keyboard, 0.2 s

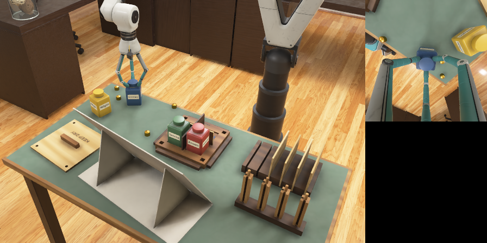R -203 795 1249, 0 100 0, -92 0 38, 38, tips 0 -25 199, 22 13 199, -21 12 199. Base. Camera 1691, 0 62 78, 100 0 0

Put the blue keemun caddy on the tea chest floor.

> d1 r5 s1 x17 thumb 0 7 -1 index -8 -4 -3 middle 7 -5 -2
